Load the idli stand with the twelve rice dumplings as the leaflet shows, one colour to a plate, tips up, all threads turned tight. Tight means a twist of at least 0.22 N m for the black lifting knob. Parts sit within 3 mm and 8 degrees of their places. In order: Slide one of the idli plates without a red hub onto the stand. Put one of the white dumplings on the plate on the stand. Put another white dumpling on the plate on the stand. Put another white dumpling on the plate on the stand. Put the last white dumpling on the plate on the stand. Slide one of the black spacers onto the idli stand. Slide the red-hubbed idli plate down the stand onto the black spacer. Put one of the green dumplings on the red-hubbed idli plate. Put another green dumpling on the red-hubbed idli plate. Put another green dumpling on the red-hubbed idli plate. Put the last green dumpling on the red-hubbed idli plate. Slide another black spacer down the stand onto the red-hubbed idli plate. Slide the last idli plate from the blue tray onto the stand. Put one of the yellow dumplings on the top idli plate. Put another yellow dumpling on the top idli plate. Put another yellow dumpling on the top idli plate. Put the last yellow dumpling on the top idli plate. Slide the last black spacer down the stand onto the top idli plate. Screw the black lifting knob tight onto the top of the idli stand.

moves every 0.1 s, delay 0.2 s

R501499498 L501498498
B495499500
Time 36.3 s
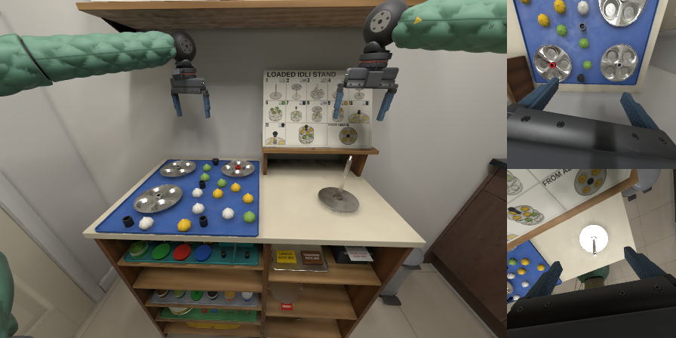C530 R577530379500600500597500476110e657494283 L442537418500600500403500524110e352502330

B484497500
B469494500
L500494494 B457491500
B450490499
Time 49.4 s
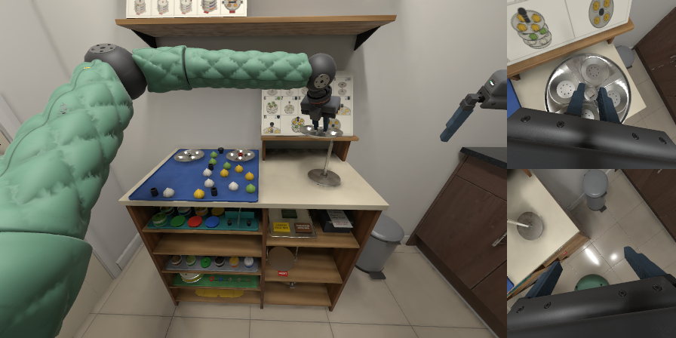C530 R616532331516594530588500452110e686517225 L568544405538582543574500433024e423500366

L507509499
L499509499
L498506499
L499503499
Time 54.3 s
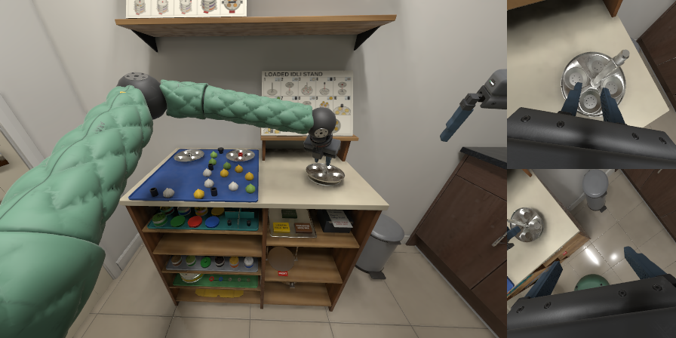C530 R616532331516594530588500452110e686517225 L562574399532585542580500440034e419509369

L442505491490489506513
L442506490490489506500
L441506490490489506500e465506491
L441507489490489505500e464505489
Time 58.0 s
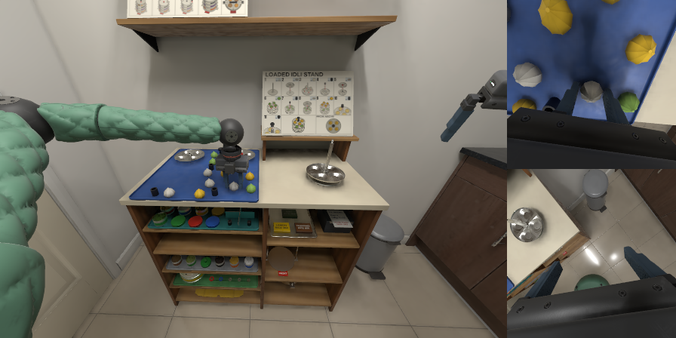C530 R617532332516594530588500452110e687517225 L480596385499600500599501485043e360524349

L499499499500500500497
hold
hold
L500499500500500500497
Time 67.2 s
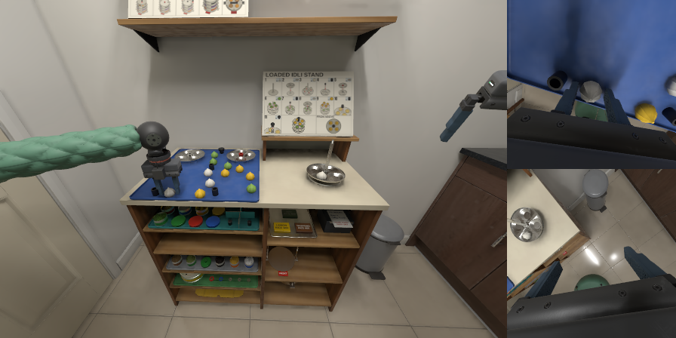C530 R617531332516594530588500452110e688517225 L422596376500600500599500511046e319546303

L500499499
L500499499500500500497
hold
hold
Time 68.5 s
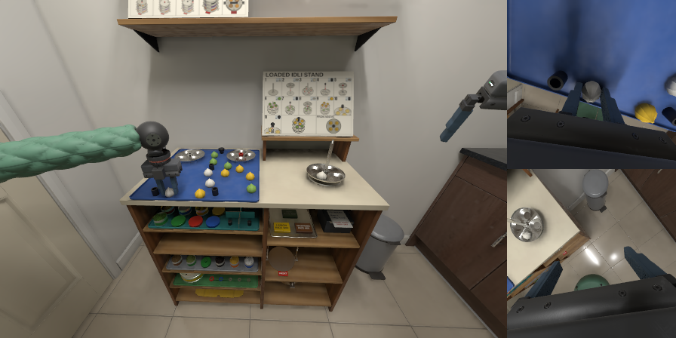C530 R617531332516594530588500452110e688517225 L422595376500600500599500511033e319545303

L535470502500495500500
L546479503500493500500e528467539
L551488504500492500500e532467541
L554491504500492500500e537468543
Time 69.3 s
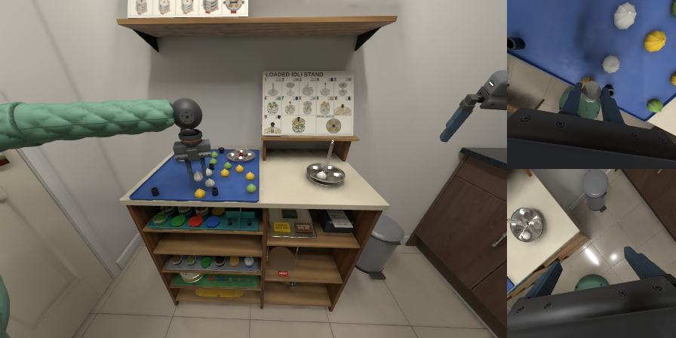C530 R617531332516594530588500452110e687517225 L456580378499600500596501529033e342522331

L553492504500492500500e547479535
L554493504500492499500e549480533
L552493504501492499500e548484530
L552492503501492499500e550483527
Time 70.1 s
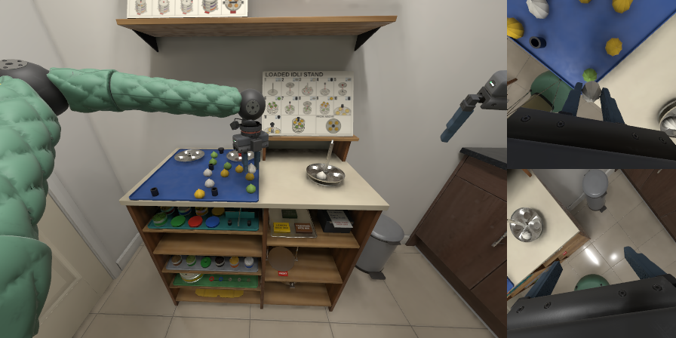C530 R617532332516594530588500452110e687517225 L503574383500600500586501552033e384505356

L551492505501492499500e553492517
L551492504501492499500e554493515
L553492504500492499500e556494513
L552493504500492499500e556496511
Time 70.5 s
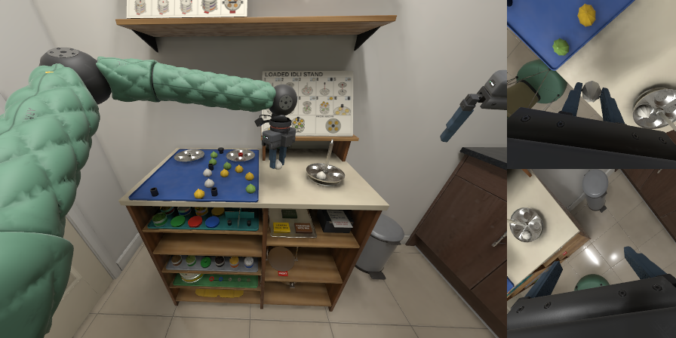C530 R617532331516594530588500452110e687517225 L526572385499600500579500562033e406499362

L553493504501492500500e557498509
L551492504501492500500e556499507
L551493504500492499500e557501505
L552498506500492499500e558504504
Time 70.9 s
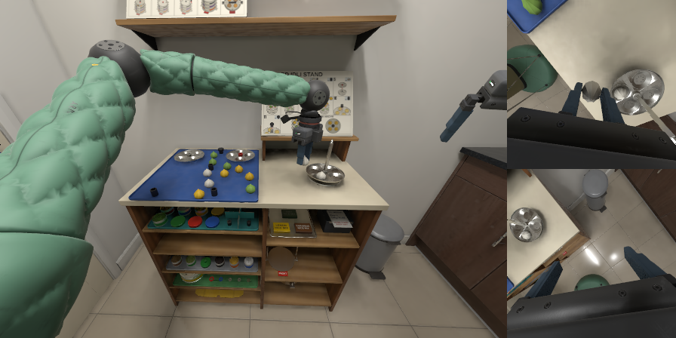C530 R616532331516594530588500452110e686517225 L549569386499600500570501571033e429496365

L550506508501493499500e557511505
L543518511501494499500e551518506
L535530513500495499500e545525508
L524538514e535529509
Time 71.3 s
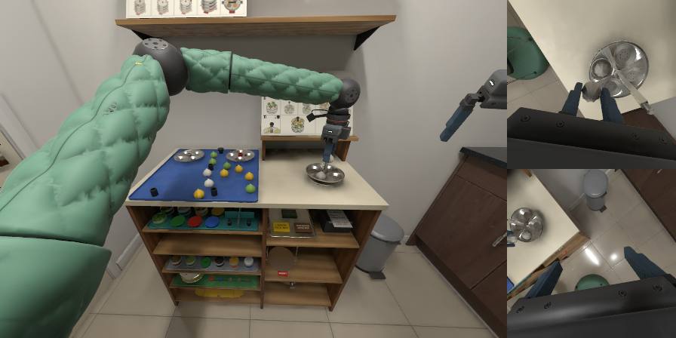C530 R616532331516594530588500452110e686517225 L572570390500600500562500579033e450499366

L514538514501499500500e526529509
L507531510e518524507
L503520506e513518505
L501509503e509512503
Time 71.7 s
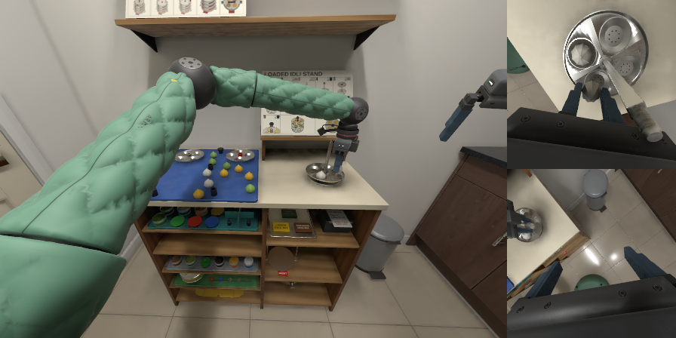C530 R616532331516594530588500452110e686516225 L582587396499600500559501581033e460508368

hold
hold
hold
hold
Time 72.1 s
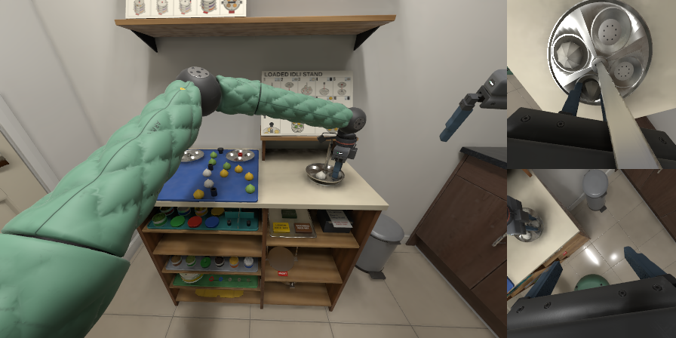C530 R616532331516594530588500452110e686517225 L583591397500600500559500581033e461510369

L498499499
L497499499
L497498500
hold
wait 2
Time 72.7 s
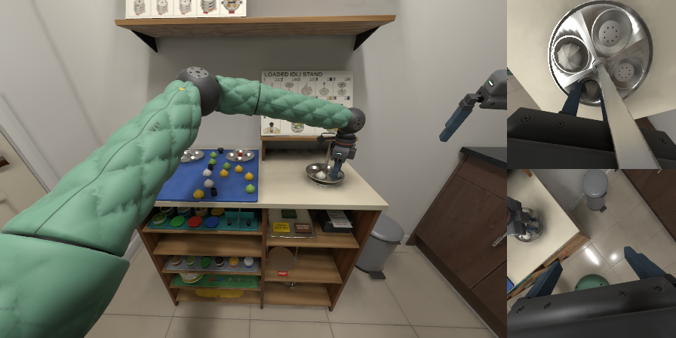C530 R616532331516594530588500452110e686517225 L582591397500600500559500581033e461510369

L499499498
L499500498500500500513
hold
hold
hold
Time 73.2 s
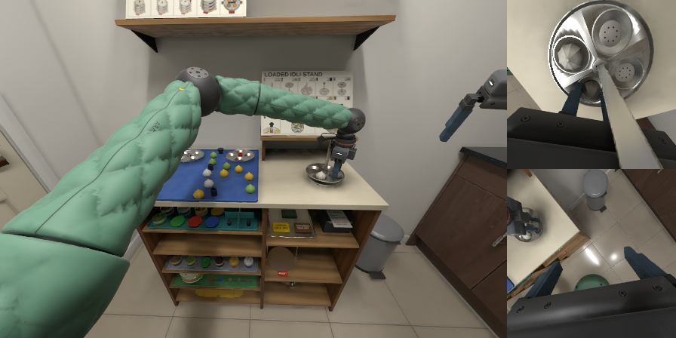C530 R616532331516594530588500452110e686517225 L582591397499600500559500581039e461510369

L499496498
L499486494
L499473489e503492496
L497460484500501499500e499484493
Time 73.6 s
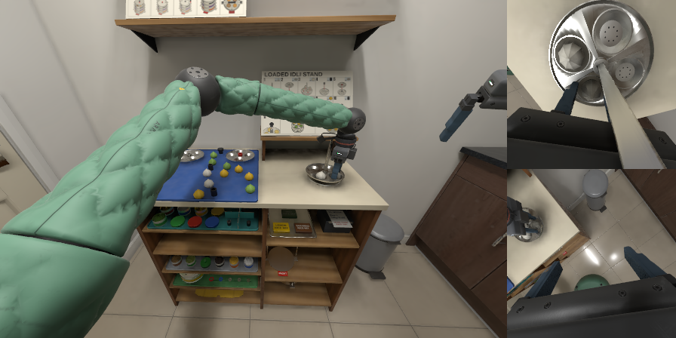C530 R616532331516594530588500452110e686517225 L582589396499600500559500581046e461509369

L491454481500502499500e493481493
L476460484499505499500e478485496
L461472488498508499500e464493500
L450486493498510499500e455501503
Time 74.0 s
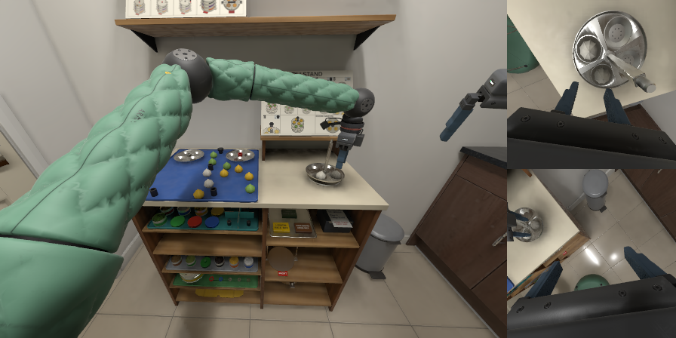C530 R616532331516594530588500452110e685517225 L578572389501600500562500578046e453499366

L447498498498510499500e452508505
L444503500498510499500e450512505
L446505500498510499500e452514503
L446506500498510499500e452515501
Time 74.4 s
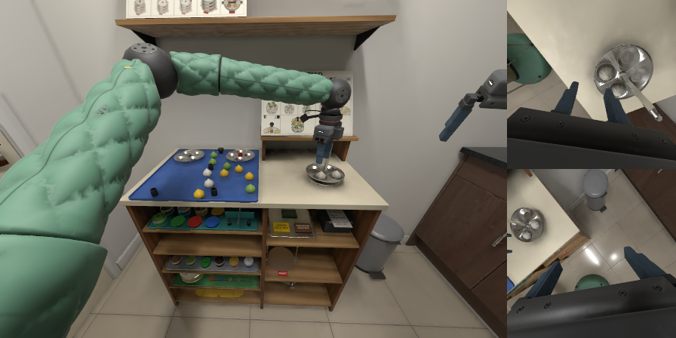C530 R616532332516594530588500452110e686517225 L556570388503600497573500568046e431499366

L446506500498510499500e453516499
L444506500498511499500e451517496
L444506500498511499500e452518494
L445505500498510499500e454518493
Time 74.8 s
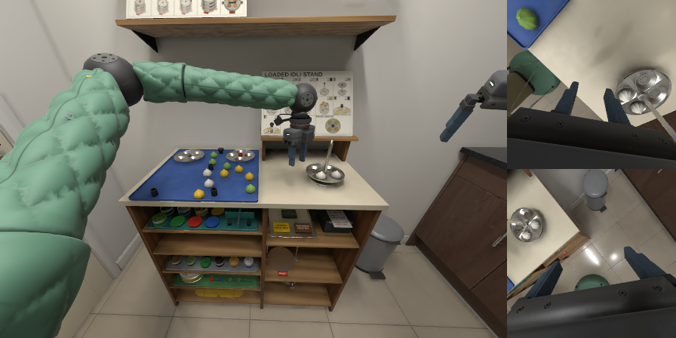C530 R616532331516594530588500452110e686517225 L530573388504600494584500554046e407504365

L446505500498510499500e456517491
L446506500498510500500e457518489
L446506501498510500500e459518487
L446505501498510499500e459518485
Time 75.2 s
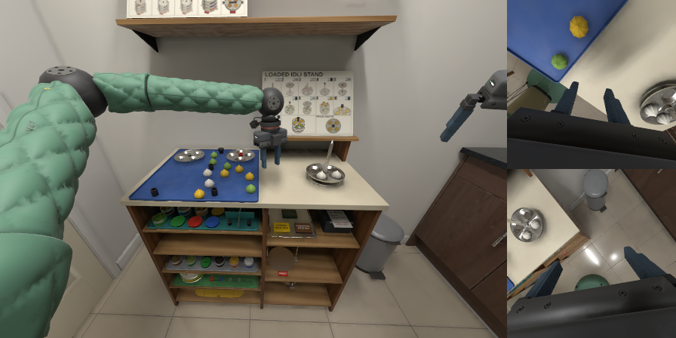C530 R617532331516594530588500452110e687517225 L509576388504599491591500542046e385511359

L446505500498510500500e460518484
L445505500498510500500e462518482
L445505500498511500500e462518480
L445505500498511500500e463519479
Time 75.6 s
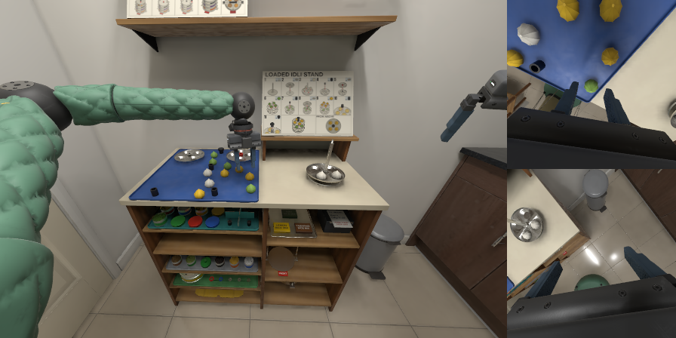C530 R617532331516594530588500452110e687517225 L486578389504599487596500528046e366519351

L447505500498510500500e467518479
L448506500498510500500e469516478
L453508500498509500500
L469512500499505500500
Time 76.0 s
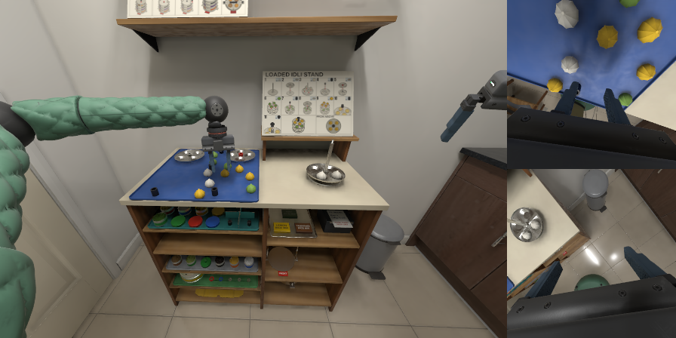C530 R617532332516594530588500452110e687517225 L463581390502599484599500512046e350526340

L486516500499502500500
L497511500500501501500
hold
hold
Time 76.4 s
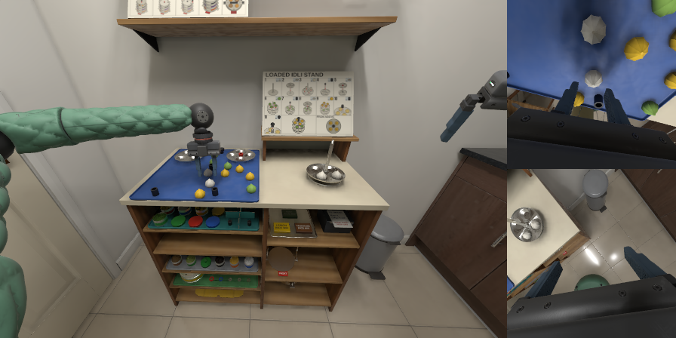C530 R617532332516594530588500452110e687517225 L455587390501598483600500507046e345531336

hold
hold
hold
L500499499
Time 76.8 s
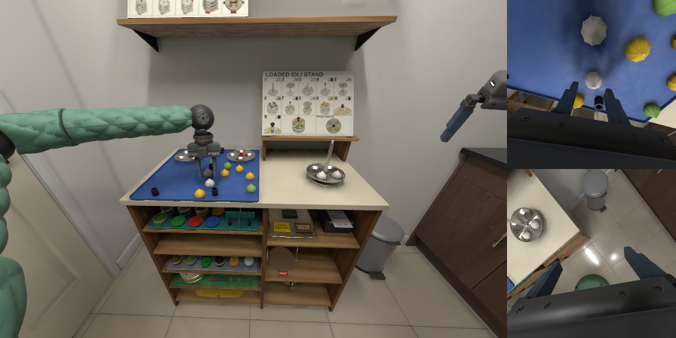C530 R617532332516594530588500452110e687517225 L455587390501599483600500507046e345531336

L501499499
hold
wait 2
L500509499500497500500
L501518499500494500500
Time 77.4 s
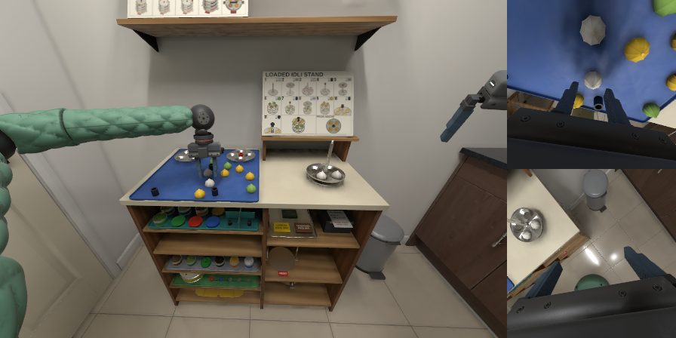C530 R617532332516594530588500452110e687517225 L455587390501599483600500507046e345531336

L501520499500493500500e502506504
L501515499500494500500e503502504
L501508499
L500502499
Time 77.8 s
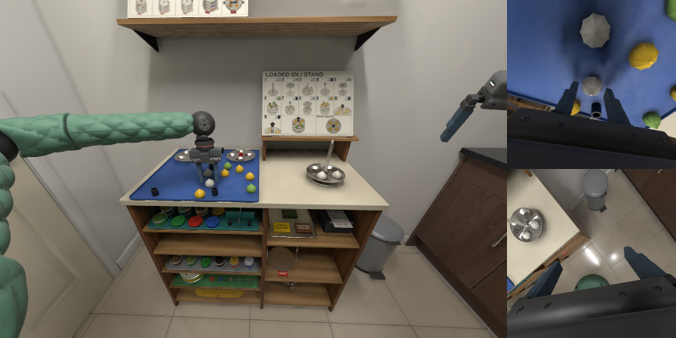C530 R617532332516594530588500452110e687517225 L456595390502599483599500515046e345533337

hold
L500498500500500499497
hold
L499499499500500500497
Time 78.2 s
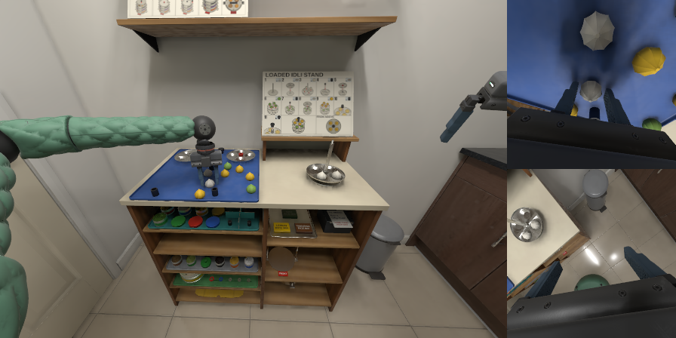C530 R617532332516594530588500452110e687517225 L456596390503598483599500517043e345533337

hold
L500498499500500500497
L500498499
L500499499500500500497
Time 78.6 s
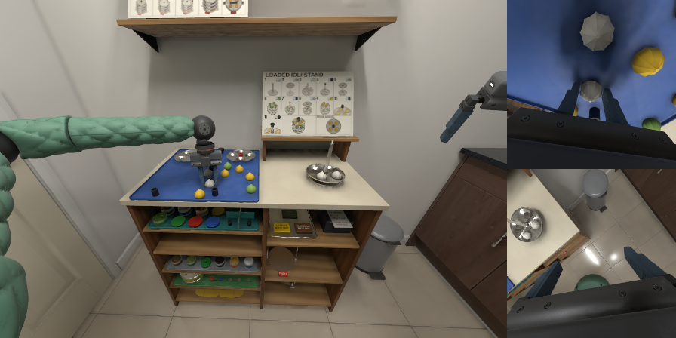C530 R617532332516594530588500452110e687517225 L456596390503598483599500517037e345533337

hold
hold
hold
L500485499500500500497
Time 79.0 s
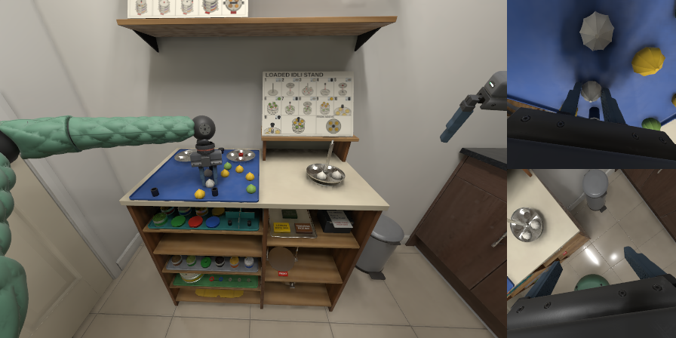C530 R617532332516594530588500452110e687517225 L456596390503598483599500517035e345533337

L504471500500499500496
L519468503500497500500e516484512
L535473506500494500500e529480522
L547483509500493500500e538483529
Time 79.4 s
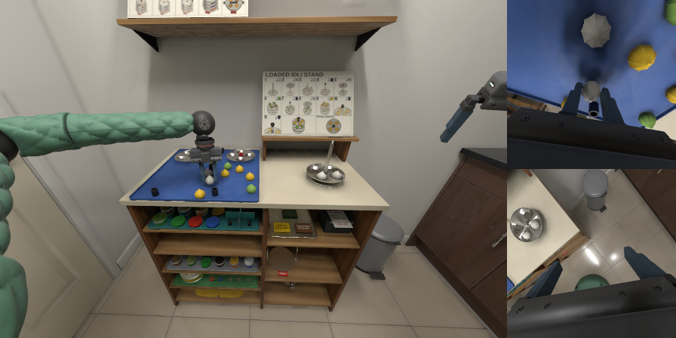C530 R617532332516594530588500452110e688517225 L458589390503598483598500518032e347530339

L552493510500492500500e543487532
L552498509500491500500e544489531
L552497509501491500500e546490530
L553496509501492500500e547491528
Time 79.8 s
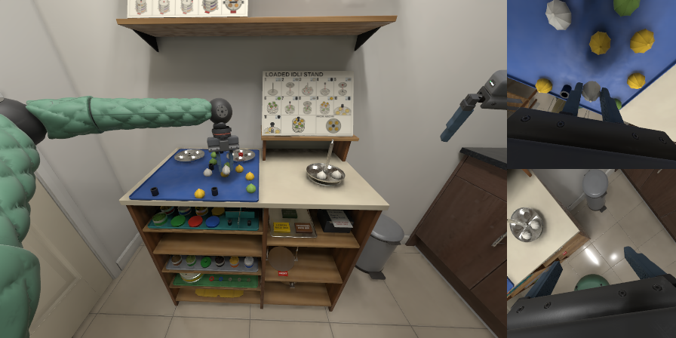C530 R617532332516594530588500452110e687517225 L478583394505598483596500529031e364522350

L553497509500492499500e548493526
L553497510500491499500e549495524
L552497510501491499500e549496522
L551497510501492499500e550497520
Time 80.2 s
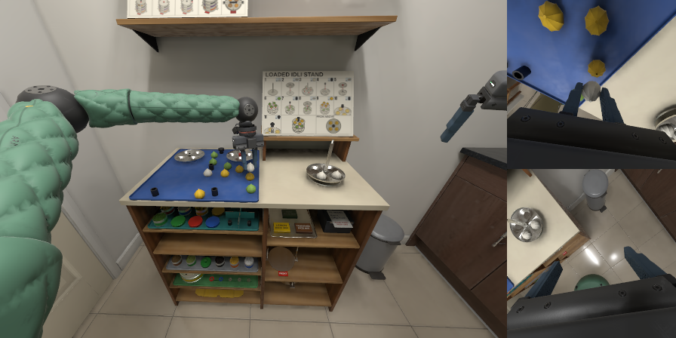C530 R617532331516594530588500452110e687517224 L502582399507598484591501541032e384518361

L551497510500492499500e550497518
L551497509500492500500e552499517
L552496510501491500500e554499515
L553497510501491499500e555500513
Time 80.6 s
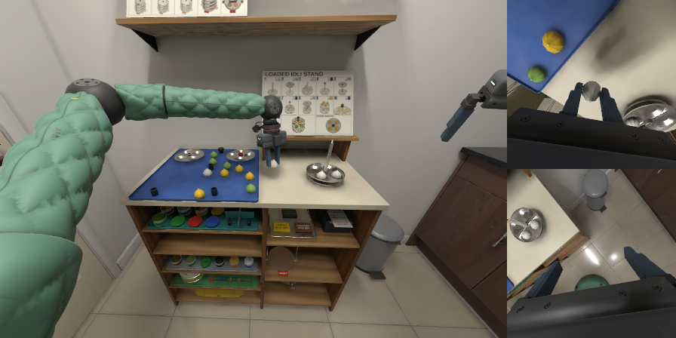C530 R617532331516594530588500452110e687517224 L525582403509598485585501552032e404515368

L552498510500491499500e555502511
L552497510500491500500e557504509
L551499510501492500500e557507508
L544508509501493499500e549509506
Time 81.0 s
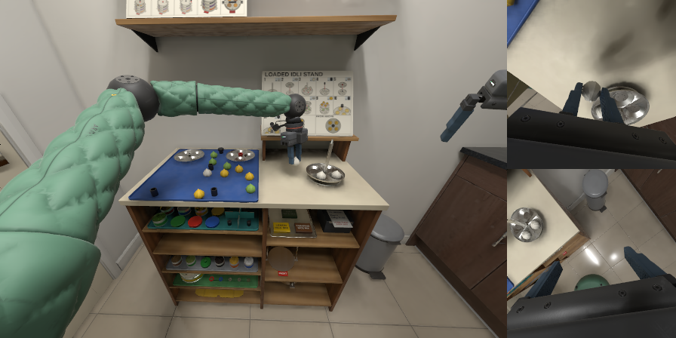C530 R616532331516594530588500452110e686517224 L548581408511598486577501563032e426514372

L532517506501494499500
L516521503
L503518501
L498509500
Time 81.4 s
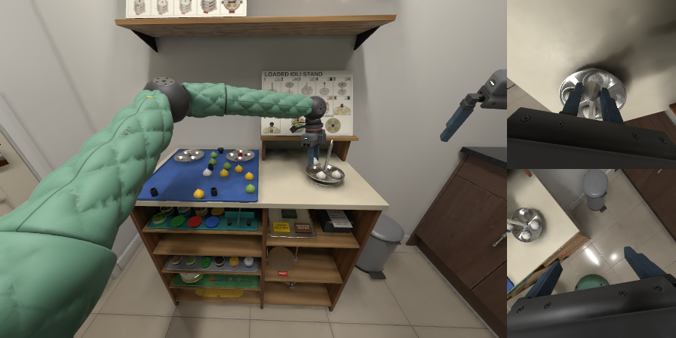C530 R616532331516594530588500452110e686517225 L566586411512599488571500571032e441517374

hold
hold
hold
hold
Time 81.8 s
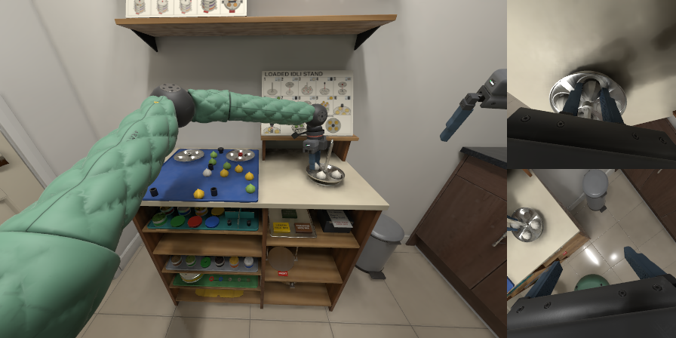C530 R616532331516594530588500452110e686517224 L566590411512599488571500571032e441519374

hold
hold
L497498499
hold
hold
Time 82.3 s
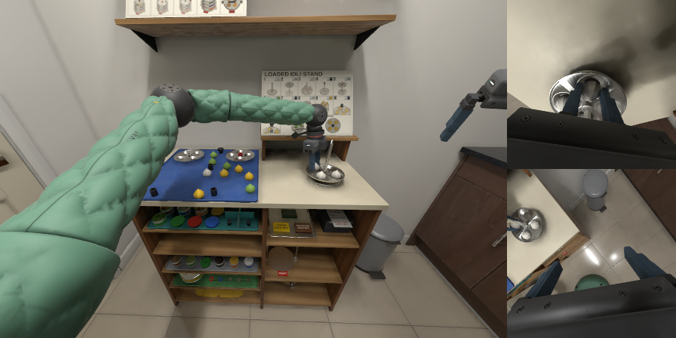C530 R616532331516594530588500452110e686517225 L566590411512599488571500571031e440519374

hold
L499500500
L499501500500500500514
L499500499
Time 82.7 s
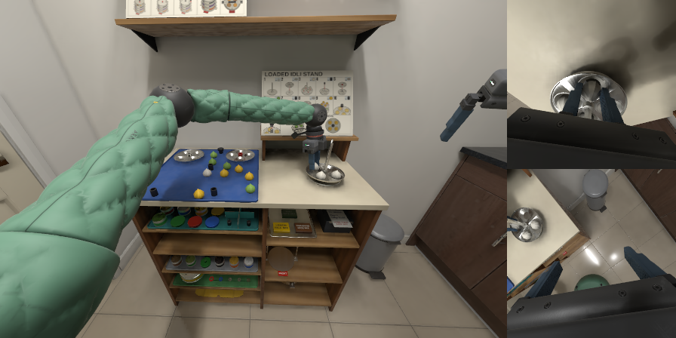C530 R616532331516594530588500452110e686517225 L566591412512599488571500571032e440519374

hold
hold
L499496499
L497485499e505497499
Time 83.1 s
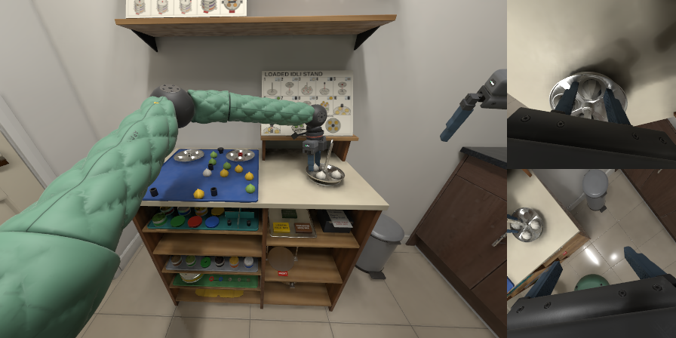C530 R616532331516594530588500452110e686517225 L566591411512599488571500571046e440519374

L492474499500499500500e501490497
L476474499501496500500e485490497
L458482499501494501500e468492496
L447492500501493501500e461494495
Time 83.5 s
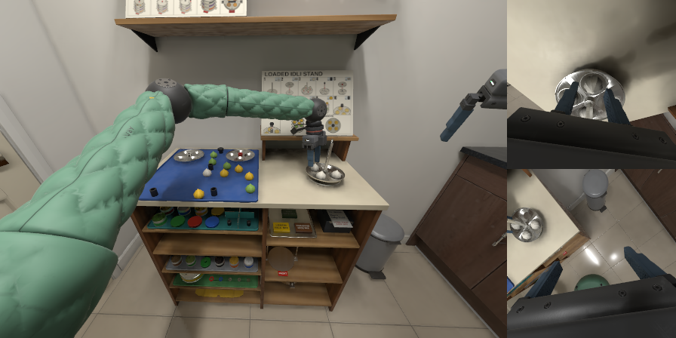C530 R616532331516594530588500452110e686517224 L561583411512599489569500572046e435514373

L446497499501493502500e459496494
L446499498501493502500e460500494
L445499499501492502500e458499491
L446500499501492502500e461500490
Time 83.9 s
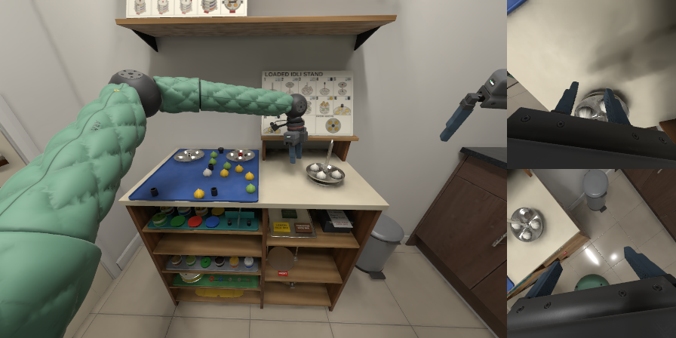C530 R616532331516594530588500452110e686517225 L536581411511599493560499580046e415511369

L445499499501492502500e460501489
L446499498501493502500e462502488
L445500498501493503500e462502486
L445500498501492503500e463503485
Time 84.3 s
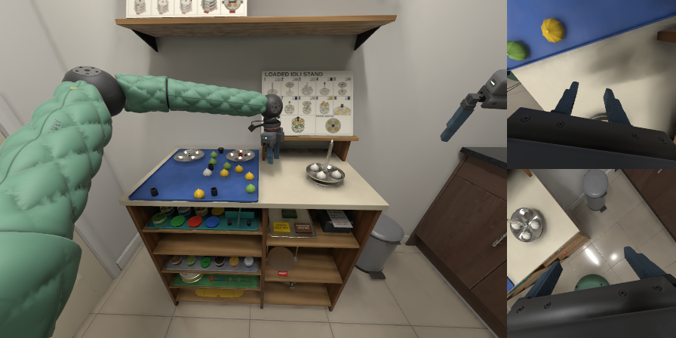C530 R617532331516594530588500452110e687517224 L515582411509599495551499586046e395509362

L446500499501492502500e465504485
L446499499500493502500e465505484
L445499499500493502500e464507482
L445500498501493503500e466507481
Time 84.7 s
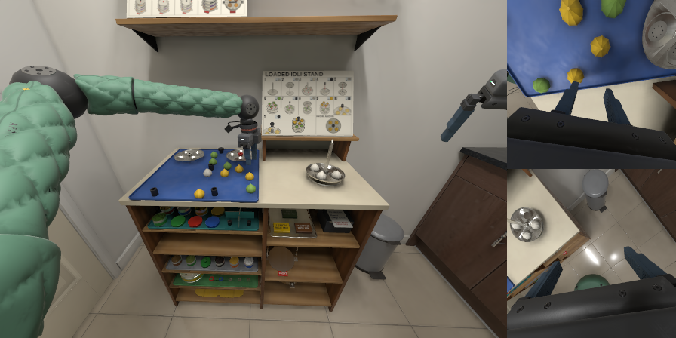C530 R617532331516594530588500452110e687517224 L489582411506600497540500592046e376510354

L444500498501492503500e466509480
L446499498501492502500e468510480
L445499498500492502500e469510479
L448501498500493503500e472511480
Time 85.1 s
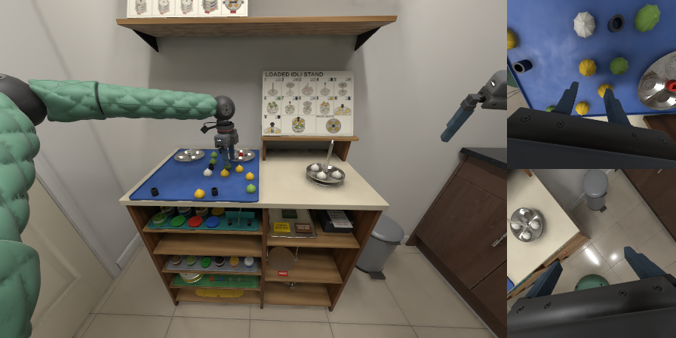C530 R617532331516594530588500452110e687517224 L468582410503600499530499596046e359513343

L453503499500494503500e476512483
L469510499500496502500e486510491
L486515499
L496510499
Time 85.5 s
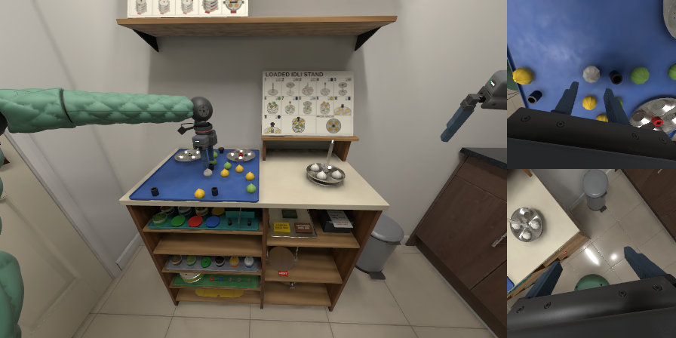C530 R617531332516594530588500452110e688517225 L449585410501600500521500598046e348518335

hold
L500498499
hold
hold
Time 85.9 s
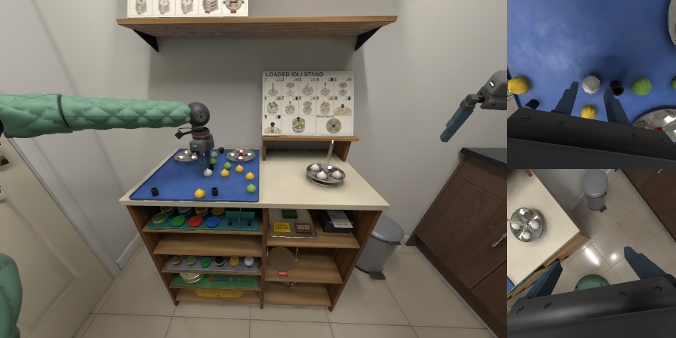C530 R617532332516594530588500452110e687517225 L448588410500600500521500598046e347519335

L500499499
L501499499
L502499499
hold
hold
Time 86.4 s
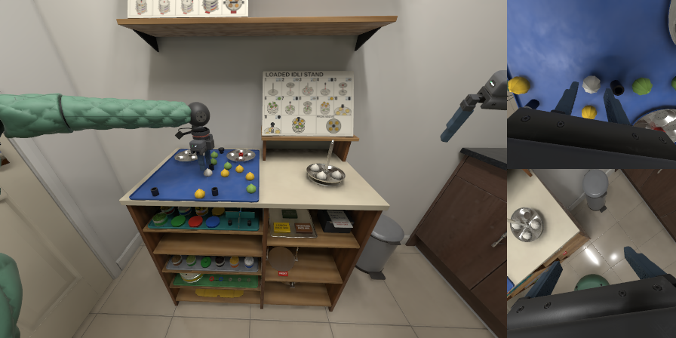C530 R617532332516594530588500452110e687517225 L448588410500600500521500598046e348519335

hold
L500509499
L501518499501499500500
L500520499
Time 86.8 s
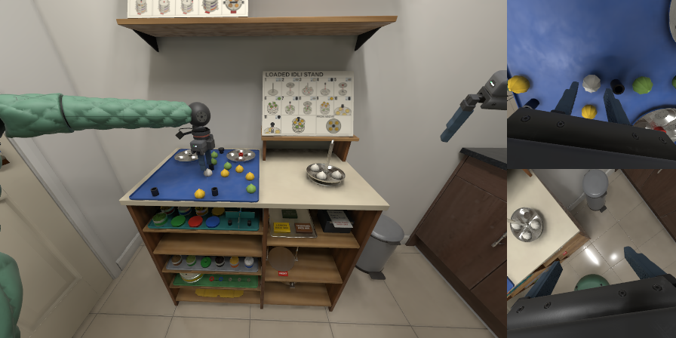C530 R617532332516594530588500452110e687517225 L449589410500600500521500598046e348520336

L500515499e505503506
L500508499
hold
hold
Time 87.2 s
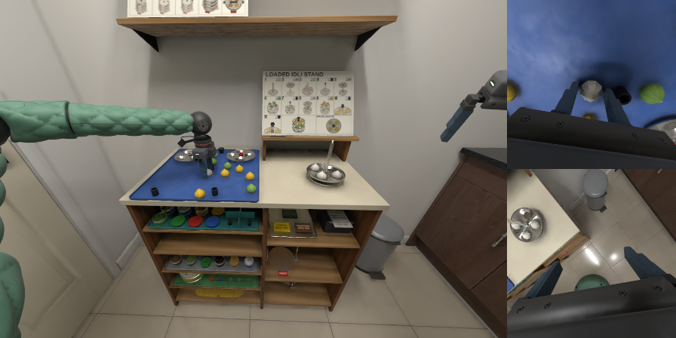C530 R617531332516594530588500452110e687517225 L449596410500600500520500598046e348521336

L500499499500500500497
L500499499500500500496
hold
L499498499500500500497
hold
